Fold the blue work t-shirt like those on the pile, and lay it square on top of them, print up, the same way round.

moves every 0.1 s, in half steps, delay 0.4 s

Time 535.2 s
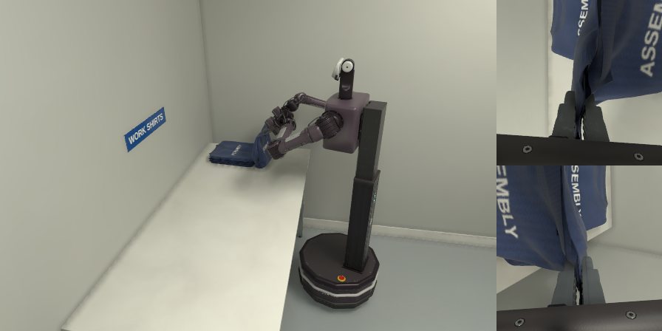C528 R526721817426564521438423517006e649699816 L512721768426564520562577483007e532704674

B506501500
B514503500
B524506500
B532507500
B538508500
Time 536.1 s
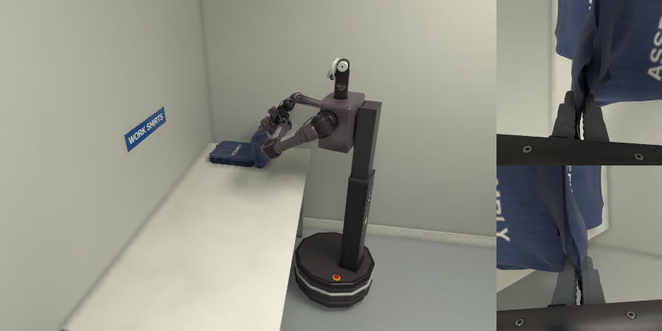C528 R517721820426564521438423517006e639699819 L503722771426564520562577483007e523704677

B540509500
B535508500
B529507500
B521505500
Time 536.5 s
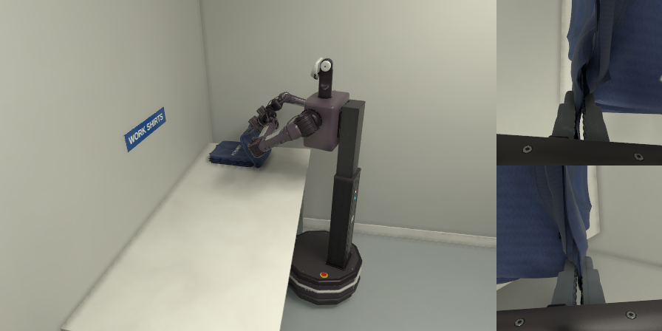C528 R498722826426564520438423517006e621699825 L484722777426564520562577483007e504704683

B512502500
hold
hold
hold
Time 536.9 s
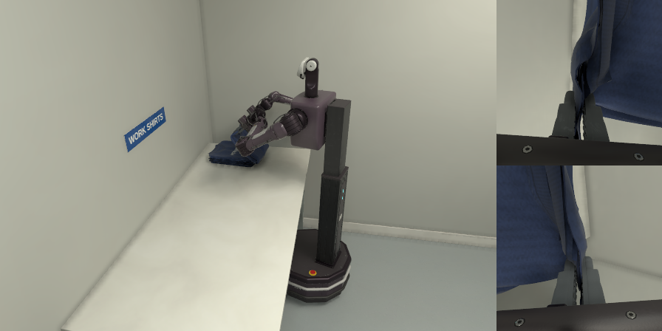C528 R482722831426564520438423517006e605699830 L468722782426564520562576483007e488704688

hold
hold
hold
hold
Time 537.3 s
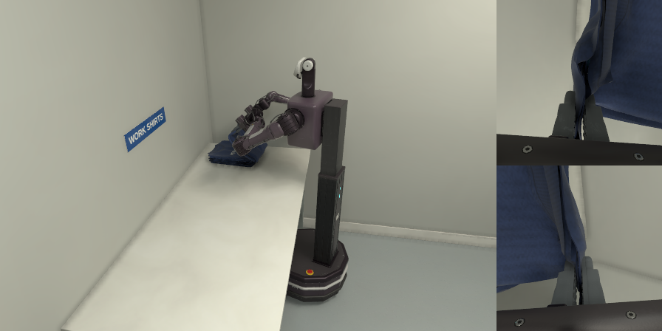C528 R480721832426564520438423517006e603698831 L466722783426564520562577483007e485703689

hold
hold
hold
R496504498 L495504498
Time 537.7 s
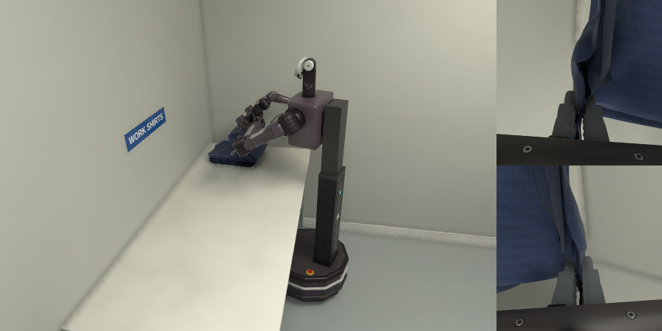C528 R479722832426564520438423517006e602699831 L465722783426564520562576483007e486704689

R489512500499502497500 L489512500499502497500
R487516501500502496500 L487516501500502496500
R484518502500500496500 L484520502500502496500
R481524503498500495500 L479524502498500495500
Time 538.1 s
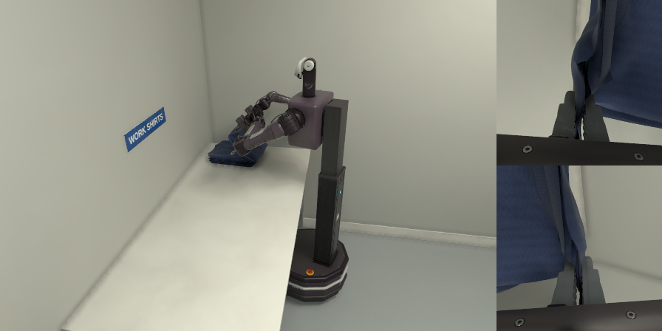C528 R480721832426564521438423517006e602699831 L466722783426564520562577483007e486704689

R479528502498502495500 L479526504498500495500
R477530503499502493500 L476530505498502495500
R476530505499500493500 L474532504499502493500
R474532504499500493500 L472534503499500493500
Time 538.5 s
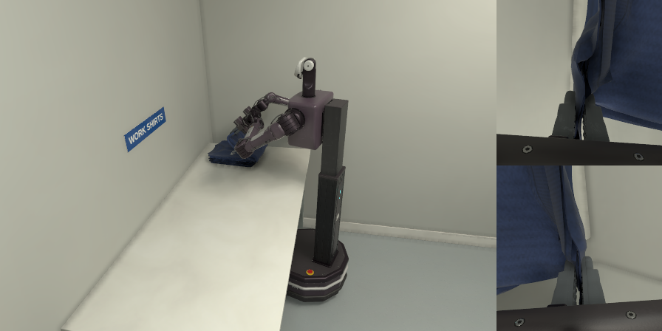C528 R476725833428566521436425518006e599700830 L462725783428566521564575482007e488708688

R473536506497500492500 L472536505499500493500
R473536506497500492500 L472536505499500493500
R472536505499500493500 L473536506499500493500
R472536505500502491500 L473536506497502492500
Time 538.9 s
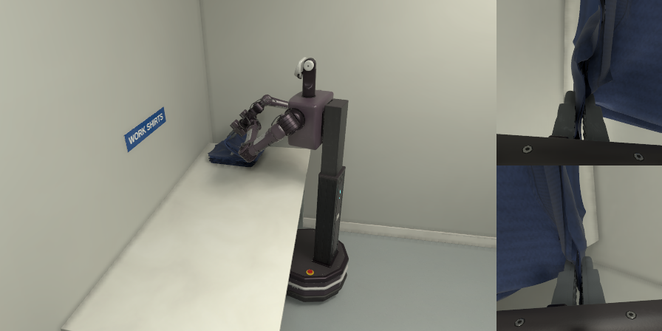C528 R471732834432570520433429519006e592702828 L457732785432570520568571480007e494714689

R473536506498502490500 L472536505497502492500
R473534506497500492500 L473536506499500493500
R475532506499500493500 L476534505500500491500
R478530505499500493500 L479532504498500490500
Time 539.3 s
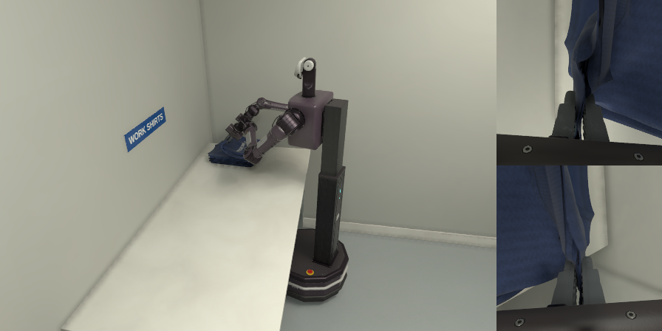C528 R465741836436574518429433521006e585703826 L450741787436574518572567480007e500719692

R481528503497500492500 L481528503497500492500
R481526503497500492500 L483524503499500493500
R484524502499500493500 L484522502499500493500
R488518501501502494500 L487518501498500495500
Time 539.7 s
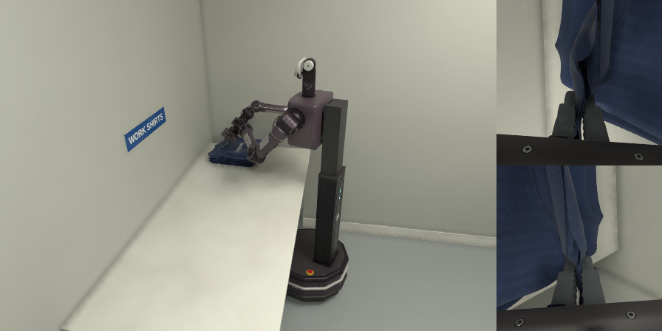C528 R458749838441579517424439522006e576703823 L444749789441579517576561478007e506721696

R493512501500502496500 L489512500500500496500
R496506498499500497500 L496506498
hold
hold
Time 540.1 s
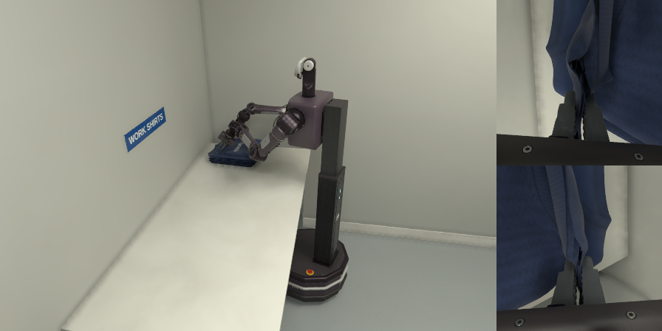C528 R454756839446583515421444523006e568701820 L440756790446583516579556477007e508720700

hold
hold
R497500501 L496500500
R493500506 L491500505
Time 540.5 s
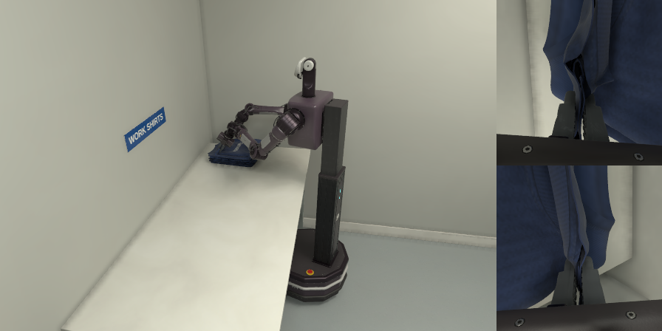C528 R453758839448584515420445524006e565700819 L439757790448584516580555477007e508720702

R490500509 L490500509
R490500509 L492500508
hold
L498500499
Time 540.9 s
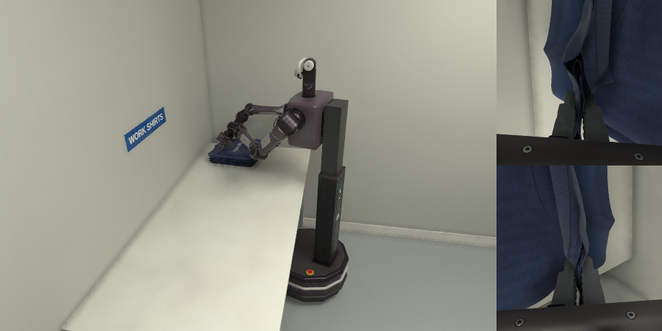C528 R452758840448584515420446524006e565700818 L438758791448584516580555477007e508719702

hold
hold
hold
R501498498500500500520 L500500496500500500518
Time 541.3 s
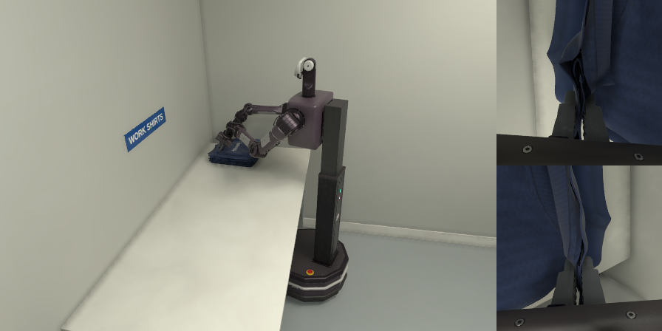C528 R451758841448584515419446524006e563699818 L437758792448584516581555477007e508717704

R501498498
hold
hold
hold
L501498498
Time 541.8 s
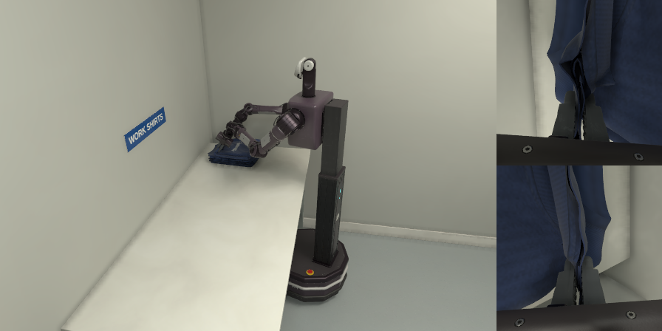C528 R451758841448584515420446524006e563699818 L437758792448584516581555477007e508717704

hold
hold
R502498496502500501500
R494498499503500503500 L494498499501500503500
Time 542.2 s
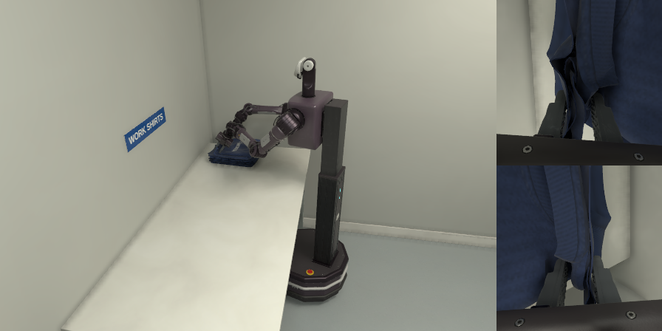C528 R451758842448584515420446524026e563699818 L436758792448584516581555477025e508717704

R486498502502500505500 L487498501502500505500
R481496503501500507500 L481496503501500507500
R481494503503500508500 L477496503502500510500
R479494504504500511500 L477496503504500511500
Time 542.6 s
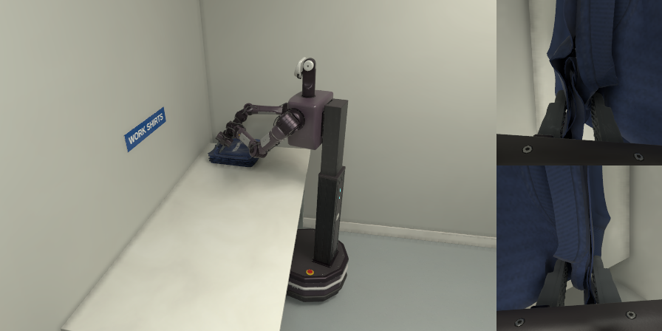C528 R450758841447584516420445523026e563699818 L436758793447584516580555477025e508717704

R479496504503500512500 L479496504504500511500
R479496504503500512500 L477494503503500512500
R476494505505500513500 L474492504504500515500
R474492504506500516500 L472494503506500516500
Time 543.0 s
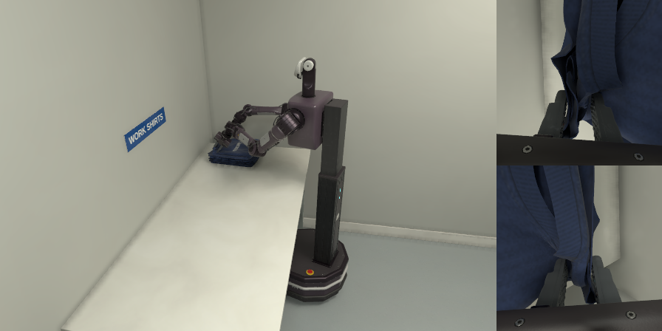C528 R446758843443580517423440523026e562699817 L432758794443580517577560478026e507716705

R474492504505500518500 L474492504505500518500
R476490505505500518500 L474492504505500518500
R479488504506500516500 L476488505506500516500
R483484503504500515500 L483484503505500513500
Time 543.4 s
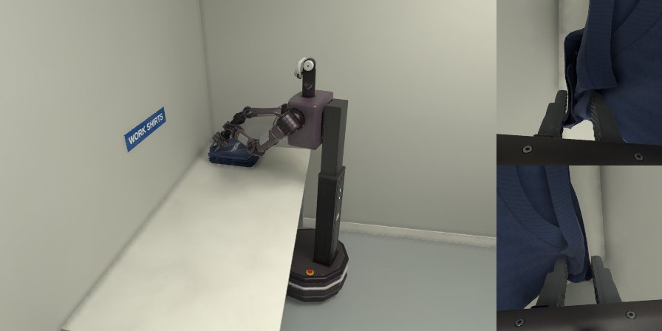C528 R440757845435574519429432521026e561700816 L426757795435574519571568479026e505715706

R487478501503500512500 L487478501503500512500
R490468502503500508500 L489470500502500510500
R492462499503500508500 L491462500501500507500e498488510
R496460498 L496460498e499490508
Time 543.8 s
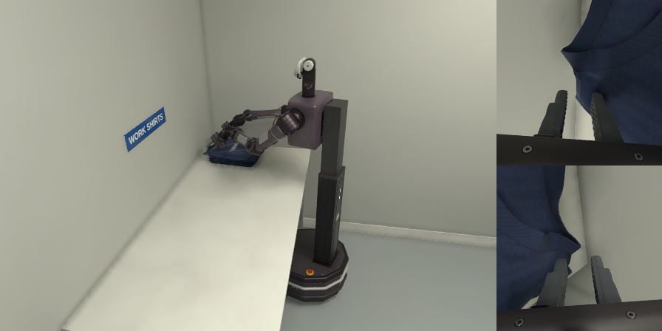C528 R435755846427564521438423518026e561701815 L420755797427564522562576482025e504713706

R502466496 L502464496502500501500
R503464497 L504466495
R509468495 L507470494
R511470494499500497500 L510470493
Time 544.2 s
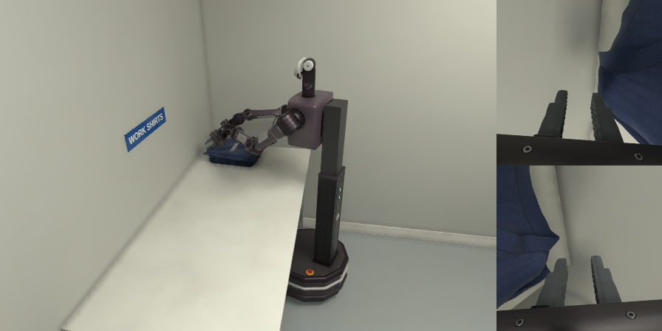C528 R432749847422559523443419516026e562701815 L418749798423559522557580483025e503712707

R512472492 L510470491499500497500
R514472493499500497500 L512472492
R516476494500500496500 L514474493499500497500
R514476493500500496500 L517478492498500495500
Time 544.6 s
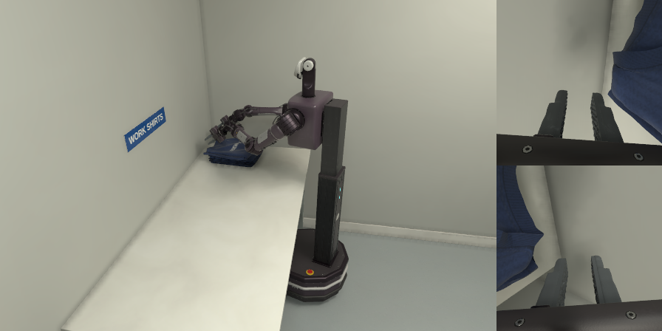C528 R433742847423559523443419516026e563700817 L419742798423559523557581484025e502712706

R516476494498500495500 L517478492498500495500
R516480494498500495500 L514480493500500496500
R515484491500500496500 L512484492500500496500
R510490493 L508490492
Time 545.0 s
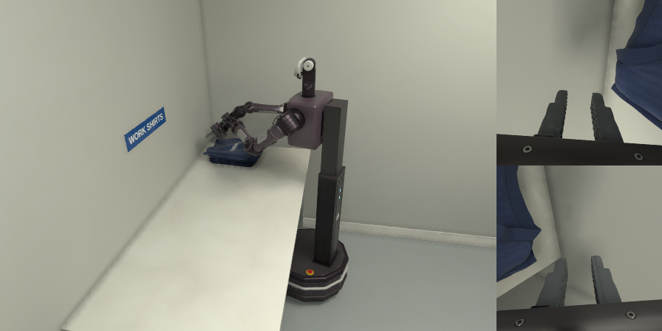C528 R436737846424561522441421517026e565699820 L422737797424561522559579483025e501712704

hold
hold
hold
hold
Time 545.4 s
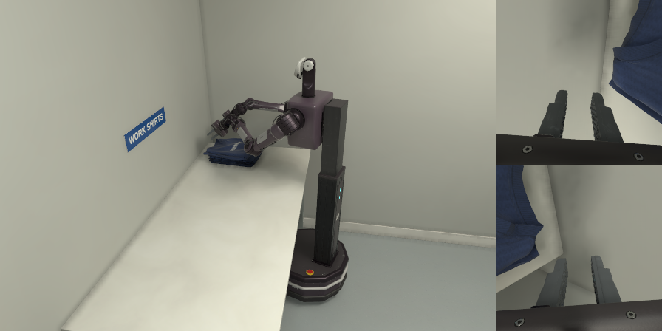C528 R439733845426564522438423518026e566698821 L424733796427564522562577482025e500712703

hold
B498499500
B490498500
B480495500
B469492500
B459490500
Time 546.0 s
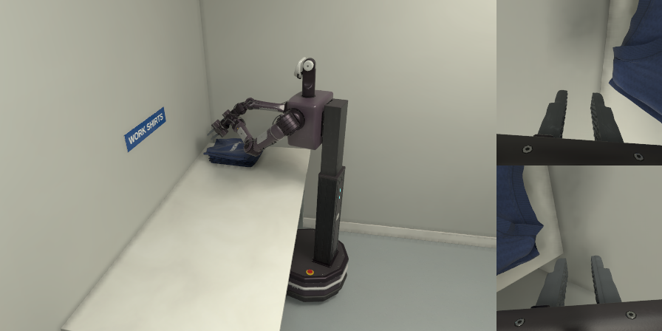C528 R439733845426564522438423518026e566697821 L425733796427564522562577482025e500712703

L508494497 B451489500
B445487500
B441485500
B438485500
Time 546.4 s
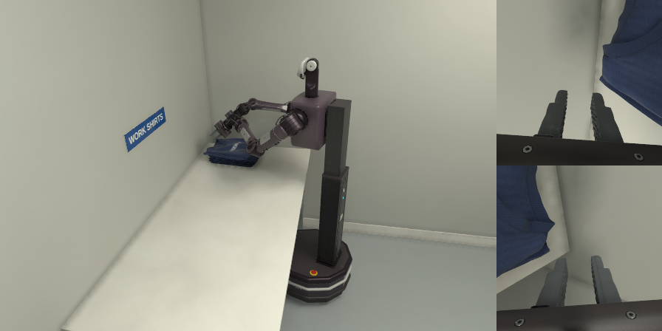C528 R446733843427564522438424518026e575698819 L432734794427565522562576482025e508712701

B437485500
B437485500
B440485500
B445486500
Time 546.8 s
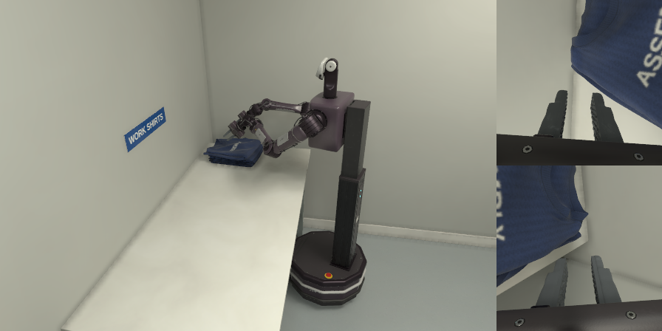C528 R470733835427564522438423518026e598698812 L456733786427564522562577482025e532712694

B451488500
B458490500
B467492500
B477494500
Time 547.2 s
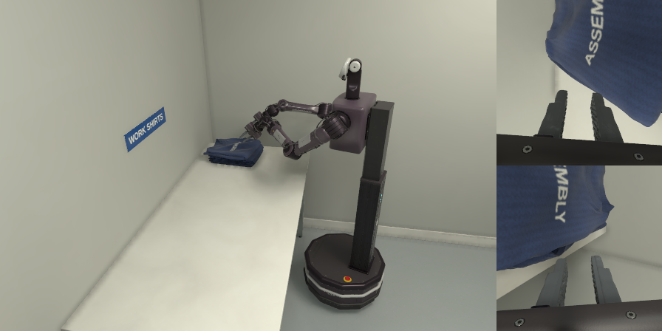C528 R498733827426564522438423518026e625697804 L483733778426564522562577482025e559712686

B487497500
hold
hold
hold
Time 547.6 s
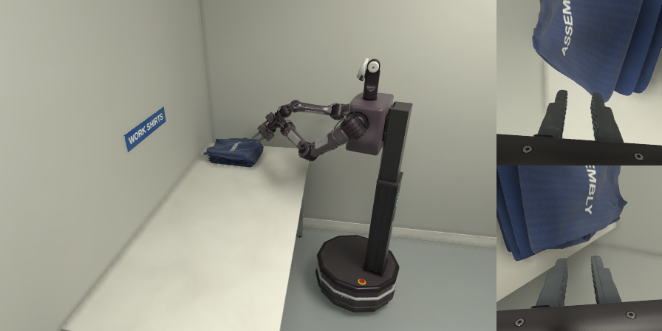C528 R516733822426564522438423518026e643697798 L502733773426564522562577482025e578712681

hold
hold
hold
hold
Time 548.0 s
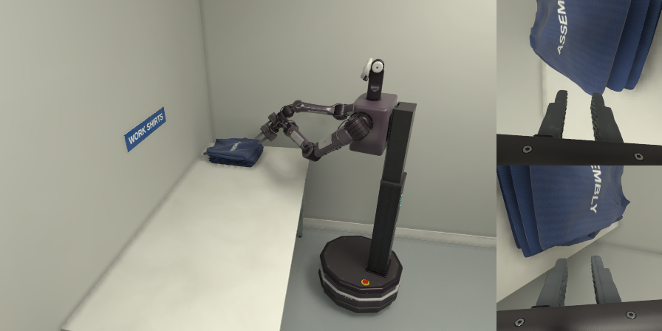C528 R519733821427564522438423518026e646697797 L505733772427564522562577482025e581712680

hold
hold
hold
B502500500
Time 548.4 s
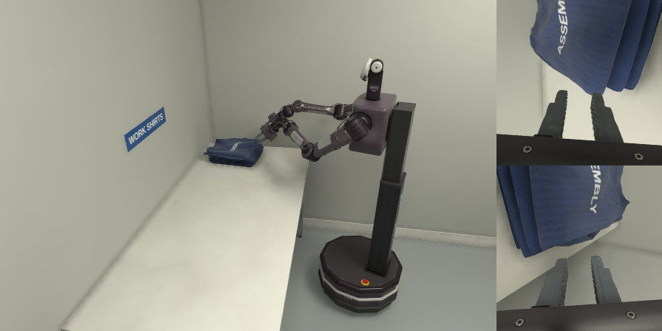C528 R519733821426564522438423518026e647698797 L505733772426564522562577482025e581712679

B507502500
B516504500
B524506500
B531508500
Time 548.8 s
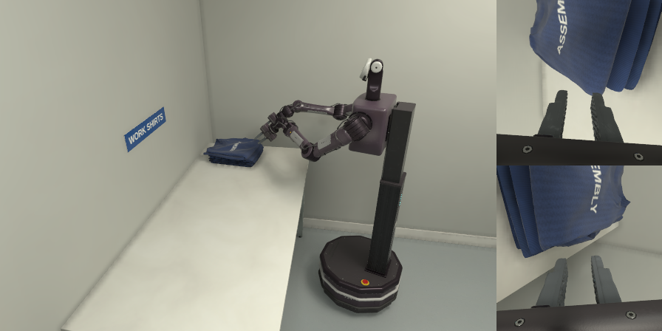C528 R519733821426564522438423518026e647697797 L505733772427564522562577482025e581712680

B537509500
L502498496 B540510500
B541510500
B540510500
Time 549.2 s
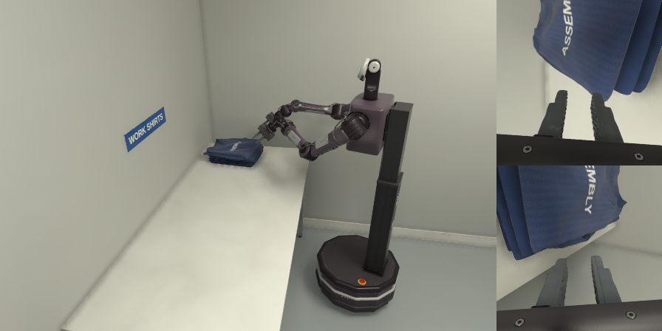C528 R514732823426564522439423518026e640697799 L499733774426564522562577482025e575712682

B536509501
B531508501
B525506500
B518504500
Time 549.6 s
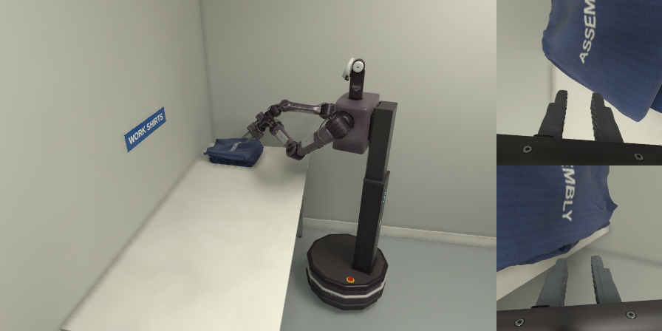C528 R496733828427564522438423518026e624697804 L482733779427564522562577482025e558712686

B509502500
hold
hold
hold
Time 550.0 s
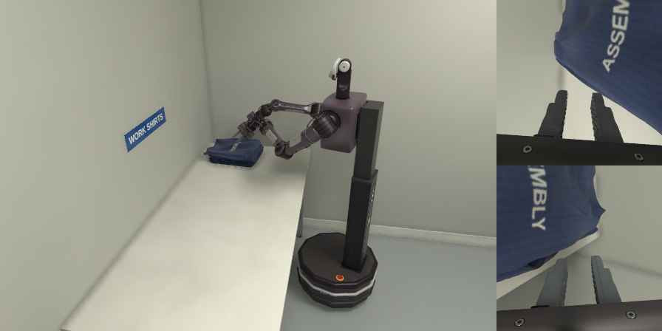C528 R481733832427564522438423518026e610698808 L467733783427564522562577482025e544712690

hold
hold
hold
hold
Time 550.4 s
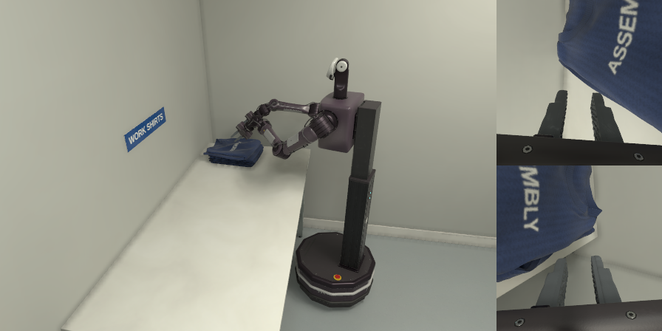C528 R480733832426564522438423517026e608698809 L466733783426564522562577482025e541712691

hold
hold
hold
R506502492501500498500 L504502495499500497500
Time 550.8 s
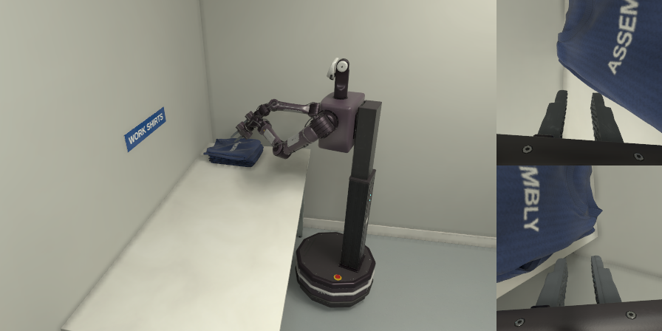C528 R479733832427564522438423518026e607697809 L465733783427564522562576482025e542712691

R512504488500500496500 L511506496500500496500
R520508485498500495500 L515510496499500493500
R526512481497500492500 L518514495497500492500
R530520476496500489500 L522520495498500490500
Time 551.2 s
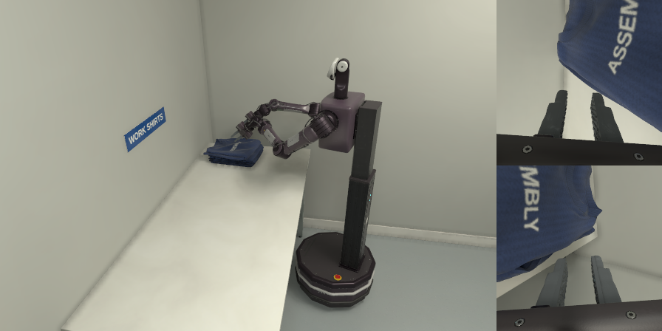C528 R480733832426564522438423518026e607697809 L466733783426564522562577482025e542712691

R531522474497500488500 L523526493497500488500
R530526476498500486500 L521528492495500487500
R528530477496500485500 L520530494496500485500
R524532480496500485500 L518534495496500485500
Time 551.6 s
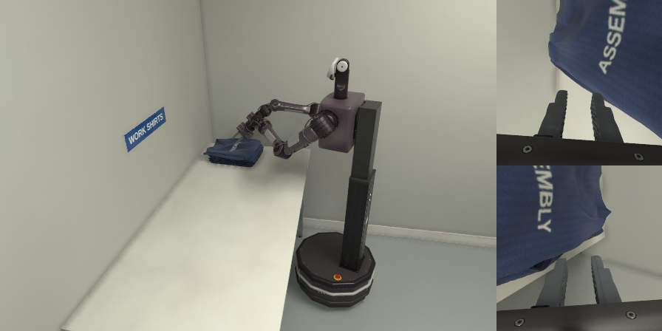C528 R484735830429568521435426519026e609699809 L468736783430568521565573481025e543713691

R518534484495500487500 L513534495496500485500
R512534488495500487500 L510534498497500488500
R507534494498500490500 L505534498499500493500
R503534497498500495500 L502534496500500496500
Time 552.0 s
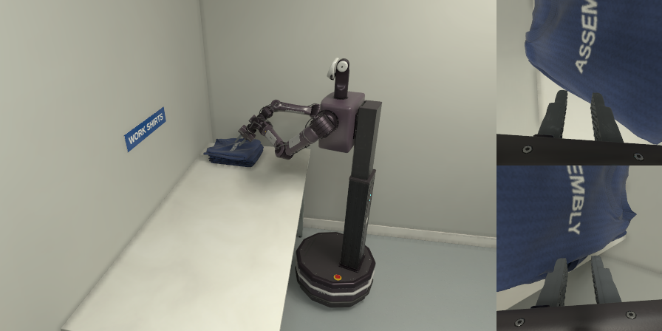C528 R490741825437575519428434521026e610700809 L473742782437575518573566479025e545714692

R503534497500500496500 L502530496499500497500
R502530496 L502526496499500497500
R501526498499500497500 L502524496
R502520496 L502518496
